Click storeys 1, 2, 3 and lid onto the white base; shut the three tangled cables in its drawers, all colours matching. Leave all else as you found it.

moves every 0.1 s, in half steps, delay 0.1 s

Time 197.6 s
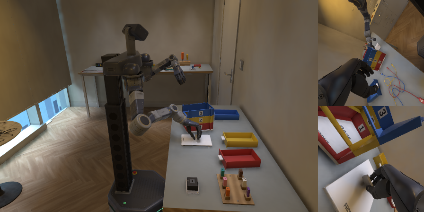C521 R556676552522591465596487525005t516540624i520562626m501557626r487552621l473555609e474624498 L544620683541589482515513598034t515477625i521429626m504429625r487429621l473426610e468615734

hold
R499496499m505484490r501498500
R499480499
R499460499e510482490
R499444501e516474488
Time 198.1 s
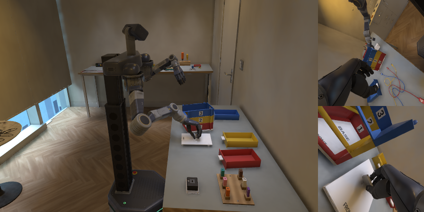C521 R556673551522591465596487525005t517539624i521562626m502557625r488550620l473555609e474623498 L544620683541589482515513598034t515477625i521429626m504429625r487429621l473426610e468615734

R500434503499498499500e517470486
R501420504499494499500e519462485
R501406504500492500500e523454484
R503398506500492500500e526446484
R504398507500492500500t505547467m503483490e529442487
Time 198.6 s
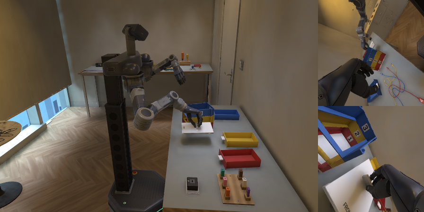C521 R557651553524591466595486529005t517539624i521562626m502557625r488550620l473555609e479613494 L544620683541589482515513598034t515477625i521429626m504429625r487429621l473426610e468615734

R504398507500492500500e530442491
R504400513500492500500e534442496
R506408533500492500500i498469484m497483491e552442506
R511420553500490500500r499501500e570448522
R514444574500490500500e586458540
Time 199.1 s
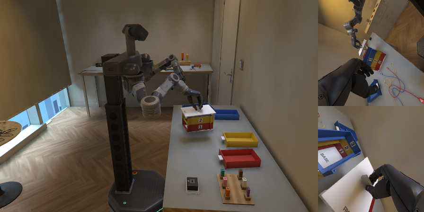C521 R558626557526591468592487536005t518539624i522560625m508558626r488549620l473555609e490597493 L544620682541589482515513598034t515477625i521429626m504429625r487429621l473426610e468615734

R514470591500490500500t503546468m500481489r500502501e594468554
R515486598501492499500e591476563
R515494598501492499500
R512502595500492500500r500499500
R511508588500492500500
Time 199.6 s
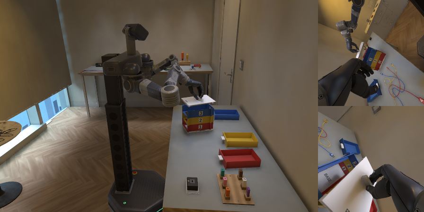C521 R563618584529591471588487545005t517539624i521560625m507559626r488550621l473555609e514588508 L544620683541590482515513598034t515477625i521429626m504429625r487429621l473426610e468615734

R508520564e541504552
R504534537r500501500e520510528
R501538516501498499500e505518509
R497532503e499518501
R497518497r501498499
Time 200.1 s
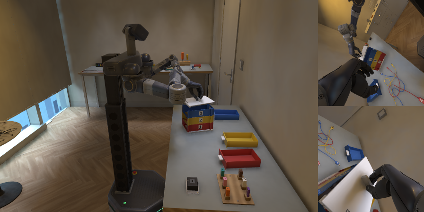C521 R565626598530591471587487548005t516539624i521560625m507559626r488551620l473555609e524590521 L544620683541589482515513598034t515477625i521429626m504429625r487429621l473426610e468615734

R497504497
hold
hold
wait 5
R497500497m498479488r500498500
hold
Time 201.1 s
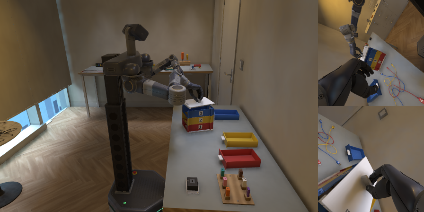C521 R565628597530591472587486548005t517539624i522560625m507559626r488550620l473555609e524592520 L544620683541589482515513598034t515477625i521429626m504429625r487429621l473426610e468615734

hold
Rt504546469r500502501
R496500498500504500500
R499504499499510501500
R500508497499514501500
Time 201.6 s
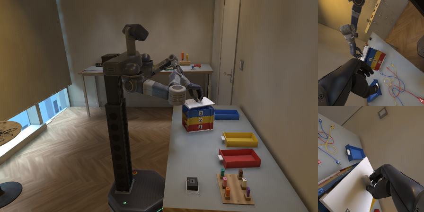C521 R565628597530591471587487547005t516539624i521560625m503558626r487550621l473555609e524592521 L544620683541589482515513598034t515477625i521429626m504429625r487429621l473426610e468615734

R499508499497514500500
R499508499499510499500
R499508499500504500500
R497506497
hold
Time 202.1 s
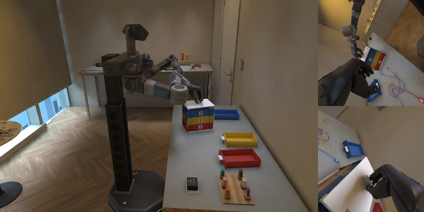C521 R566630597526591467591487539005t516539624i521560625m503558626r487550621l473555609e526593525 L544620683541589482515513598034t515477625i521429626m504429625r487429621l473426610e468615734

hold
hold
R499502499
R497506497497502500500
R497508497
R497506500500500500500t503545470m502479487
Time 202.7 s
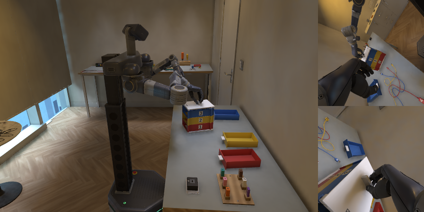C521 R566632597526590466592488538005t516539624i521560625m503558626r487550621l473555609e526593525 L544620683541589482515513598034t515477625i521429626m504429625r487429621l473426610e468615734

R497504500
R497504497
R497504497
hold
Rr501501501
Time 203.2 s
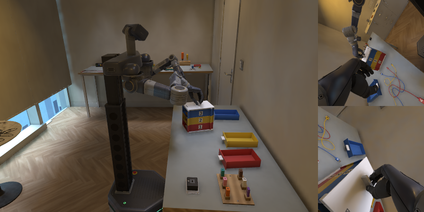C521 R566633597526590466592488538005t516539624i521560625m504558626r487550620l473555609e526594525 L544620683541589482515513598034t515477625i521429626m504429625r487429621l473426610e468615734

hold
hold
R499498499500500500500
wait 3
R497500497t502542475i498472486m501481489
Rt499521491i499487495m500491495
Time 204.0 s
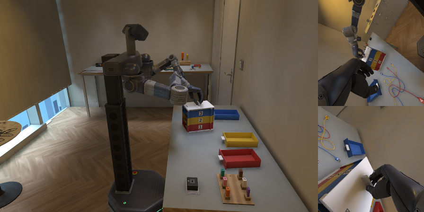C521 R566633597526590465592488538005t516539624i521560625m504558626r488550620l473555609e526594526 L544620683541589482515513598034t515477625i521429626m504429625r487429621l473426610e468615734

Rt500499500i500501500m501500500
Rt500499500i500502500m501502500r500502500l500502500
Rt500497500i500503500m500503500r500504500l500504500
Rt499497500i500503500m500503500r500505500l500505500
Rt499490500i500507500m500507500r499513501l500508500
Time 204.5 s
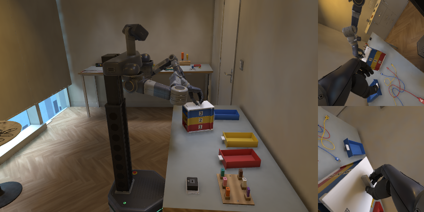C521 R566633597526590465592488538012t517536624i522564625m504561626r488551620l473557609e526594525 L544620683541589482515513598034t515477625i521429626m504429625r487429621l473426610e468615734

Rt499492500i499505500m500504500r500513501l500509500
Ri499501500r500514501l500508500
Ri500497500r500506501
Ri500497500r500501501
hold
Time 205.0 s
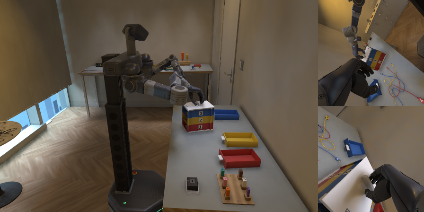C521 R566633597526590466592488538023t515528624i521567625m504566626r488568621l472568609e526594525 L544620683541589482515513598034t515477625i521429626m504429625r487429621l473426610e468615734

Rr500499500
R499488499
R496472498501500501500
R496464498
R497466497
R499476499
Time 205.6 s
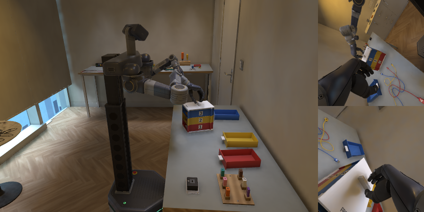C521 R565628597525591466592489538023t516528624i521566625m504566626r488566622l472568609e527592525 L544620683541589482515513598034t515477625i521429626m504429625r487429621l473426610e468615734

hold
R497498497
hold
Rt499501500i500498500m500497499r500498500l500499500 Lt500497500i500503500m500502500r500501500
R497498497500494500500t499504500i500495500m500494499r500495500l500496500 Lt500494500i500506500m500505500r500505500l500503500
R497498494500486500500i500495500r500495500 Lt500494500i500506500
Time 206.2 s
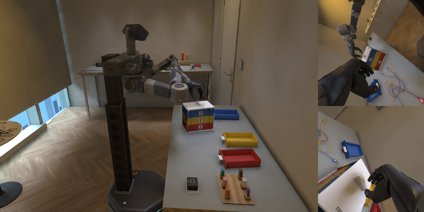C521 R566625597525591466592489538023t515528624i521565625m504565626r488566622l472568609e527591525 L544620683541589482515513598033t515477625i521429626m504429625r487429621l473426610e468615734

R497498491501478499500t500504500i500495500m500495500r500495500l500495500e479498465 Lt500494500i500507500m500505500r500505500l500504500
R498498489501470499500t500503500i500495500m500496500r500495500l500496500 Lt500495500i500507500m500505500r500505500l500504500
R499496487501464499500t500503500i500495500m500496500r500495500l500496500 Lt500495500i500507500m500505500l500504500
R498496489501462499500t500504500i500494500m500495500r500495500l500495500 Lt500495500i500507500m500505500r500505500l500505500
R498496489500464500500t500504500i500494500m500496500r500495500l500496500 Lt500495500i500507500m500505500r500505500l500505500
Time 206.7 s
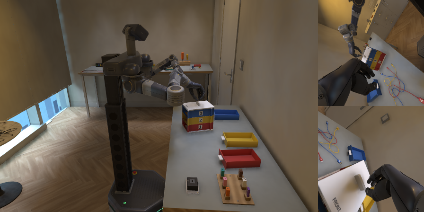C521 R566625595533591473580488559009t515533624i521558626m504557625r488558622l472561609e520592515 L544620683541589482515513598015t515468625i521440626m504437625r487437621l473432610e468615734

R499496487500464500500t500504500i500494499m500495500r500495500l500495500 Lt500495500i500507500m500505500r500505500l500506500
R499496487501462499500t500504500i500496499m500496500r500496500l500495500e455506457 Lt500494500i500506499m500505500r500505500l500506500
R499498487501462499500t500504500i500498500e459498465 Lt500494500m500505500r500505500l500506500
R499498487500464500500t500504500e466502472 L499498484t500495500m500505500r500505500l500506500
R499498487500464500500t500505500e468504475 L506500465t500496499i500502500m500501500r500505500l500506500
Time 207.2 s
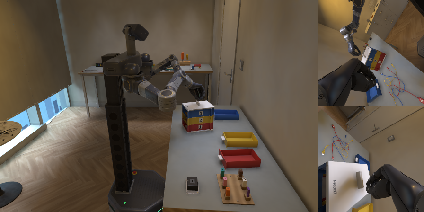C521 R566624593541590487554488583000t515539624i521551625m504551625r488551622l472554609e509593504 L544620683541589482515513598000t515461625i521449626m504444626r487444622l472441610e468615734

R501496486500462500500t501509497i499494498m500497499e471508478 L515500443t502482493i499510497m500504498
R502496487501462499500t503526488i498485493m500493497e478516488 L520500421t502480491i499512495m500504497
R500496489501462499500t503523489i499486494e483516491 L522500409t501490496i499507497m500502499
R499498487500462500500t503517493i501489495m501496498e492522500 L522502406t501498499i500504498m500499500
R500498489500462500500t503508496i503493497m501498499e498526504 L522502403i500504499
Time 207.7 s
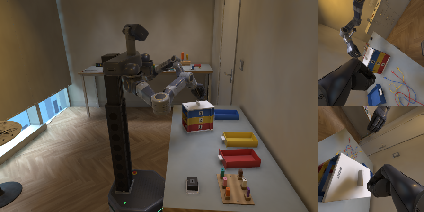C521 R567624590543590503522487597000t513544623i518552626m503549625r488551622l472553609e502596499 L549620666541590483514513598000t514455623i521448626m504448624r487449622l472447610e479613735

R500500492499462499500t501499500i500498499m501500500 L522500403t501498499i500504499
R500500492499462499500 L522502403
R499500490500464500500 L525502403e590474476
R499500490500464500500t500502499 L525500403i500502499e593470465
R500500492501462499500 L523500405500500500500e591474459
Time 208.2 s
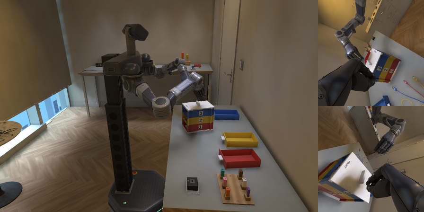C521 R568624588540590518486487598000t515542624i522552626m505549625r488551622l472553609e503602501 L556621639540590483515512598000t514458624i521450626m504447624r487449621l472447610e502607731

R502502493501462499500 L523502407e585478451
R500502494499464499500 L522504412e575482449
R500506492499472499500 L517514430e554494455
R500514489500480500500 L510528455t501496499e529510470
R500524492500488500500 L505534479i501500500e509518486
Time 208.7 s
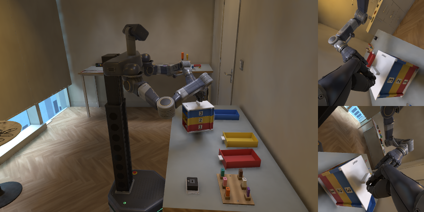C521 R568625586532590530455487588000t515542623i522551626m505549625r488551622l472553609e508604506 L562623615540590483515512598000t514459624i521451625m504447624r487449621l472447610e523602718

R499530496 L500532494
R497522500 L499520499t501496498i500499500
R497510500 L499508501
hold
Ri499497499
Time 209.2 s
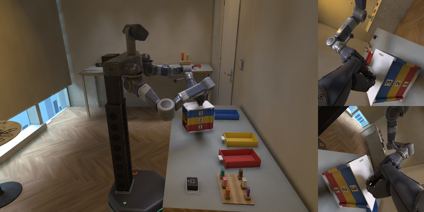C521 R568630585531590532450486585000t515542623i522551626m505549625r488551622l472553609e508607507 L563630612540590483515512598000t514459624i522450625m504447624r487449621l472447610e524605716

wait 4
R499500501
Rt500503499
hold
R499498501
hold
hold
R499506501 L497508500499502501500i501499500
R499516501497500500500 L499520501t500497499
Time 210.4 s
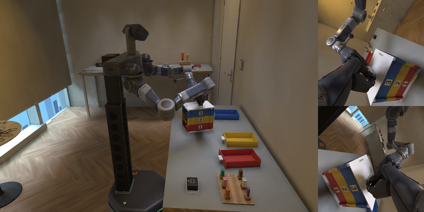C521 R569631585531590532450487586000t515541623i521551626m505549625r488551622l472553609e508607507 L563630612540590482515513598000t514459623i521451625m504447624r487449621l472447610e524605716

R499516501 L499520501
R499510501 L499512501
R499506501 L499506501
R499504501 L500508500
R499506501 L500510500
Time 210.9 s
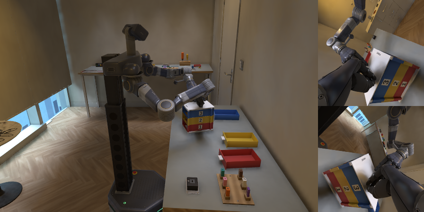C521 R569634585531590531450487586000t515541623i521551625m505549625r488551622l472553609e508608508 L563633612540590481515514598000t513459623i522451625m504447624r487449621l472447610e523608717

hold
R500506500
Lt501496499
hold
hold
R500508500 L500510500
R501510501 L500512500
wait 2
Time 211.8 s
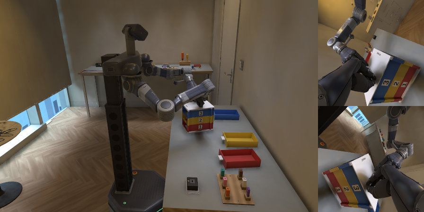C521 R569634586531590531450487586000t515541623i521550625m505548625r488551622l472553609e508609508 L563633612540589480515514598000t513459624i522451625m504448623r487449621l472447610e522609716

Li500499500
Ri500499500
Rt500503499
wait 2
R501510501
R501512501 L501514501
hold
R501512501t500503499
hold
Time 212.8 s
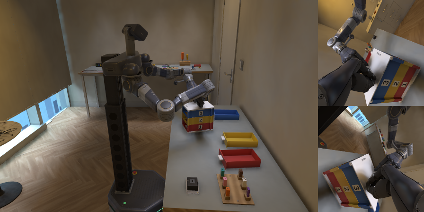C521 R569634586531590531450487586000t514540623i521550625m505548625r488551622l472553609e509609508 L563634612540589480515515598000t513459624i522451625m504448623r487449621l472447610e522609716

hold
R500506500e500494497 L500508503
R500500500 L499502501
R499492501 L499496501
R497486500 L497490503
R494488500 L496490501
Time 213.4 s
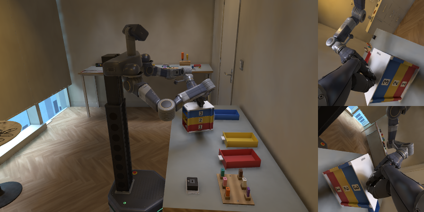C521 R569633586530590531450487586000t515541623i521551626m505549625r488551622l472553609e509607508 L564633612540590481515513598000t513459624i522451625m504447624r487449621l472447610e523608716

hold
hold
L497498500
R500498500
R499490499e501490501 L499490499e503484500
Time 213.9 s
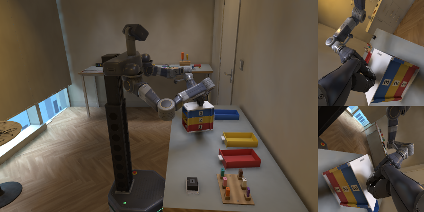C521 R569632585531590531450488586000t515541623i521551626m505549625r488551622l472553609e509607507 L563632612540590482515513598000t513459624i522451625m504447624r487449621l472447610e523607717

R497474500i500498499e500474500 L497474500e503468500
R496460501e501462501 L497460500e501462499
R496450501e503456503 L497450500e503456497
R497448500e504454502 L499448501i500498500e503454497
R500454500e503458500 L499454501e501458499
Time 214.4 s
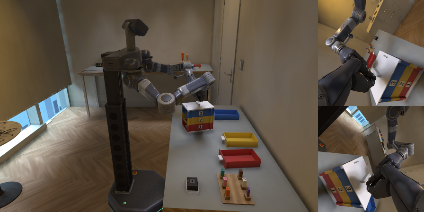C521 R569622585531590531450488586000t515541623i522551625m505549625r488551622l472553609e509599507 L563622612540590482515513598000t513459624i522451625m504447624r487449621l472447610e523599717

R500462500e501462501 L497464500e501464499
R497464500t501503499e501464501 L497466500e501464499
R497470500e499468501 L497470500e499468499
R497484500e499478501 L497482500e499478499
hold
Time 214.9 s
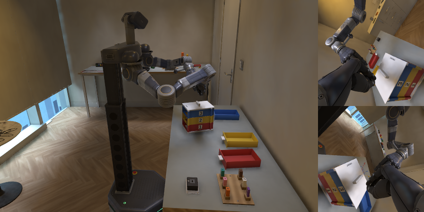C521 R569613585531590531450488586000t515541623i522551626m505549625r488551622l472553609e509588507 L563613612540590482515513598000t513459624i522451625m504447624r487449621l472447610e523588717

Lt501497499
Ri499497499
Rt500503500
Rt500504500
R485500487500504500500
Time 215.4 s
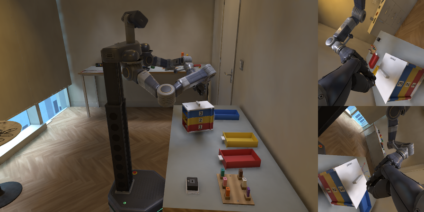C521 R569612585531590531450488586000t515541623i521551626m505549625r488551622l472553609e509587507 L563613612540590482515513598000t513459624i522451625m504447624r487449621l472447610e523587717

R470504468500510500500t501503499
R455506443501518499500i500497499
R440508424500524500500e406522451
R432510415500526500500e391520454
R432512415500526500500e385524465 L497500500
